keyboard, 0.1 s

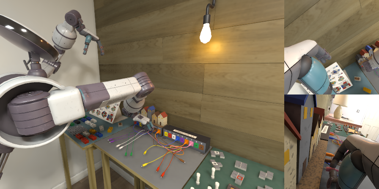R 62 539 1050, 45 89 2, 58 -28 -77, 0, tips 22 42 133, 28 65 135, 8 56 79. L -357 -77 1110, 0 100 0, -69 0 -73, 119, tips 21 14 152, 30 -130 154, 6 -130 154. Base. Camera 570, 0 22 98, 100 2 0

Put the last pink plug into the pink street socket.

R> d1 w1
